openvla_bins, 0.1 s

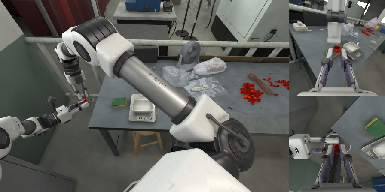R -323 -5 687, 4 80 60, 73 -43 53, 16. L -322 42 707, 72 -43 54, 69 38 -62, 17. Camera 744, 0 -63 -77

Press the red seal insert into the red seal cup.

128 128 128 128 128 128 0 128 128 128 128 128 128 1
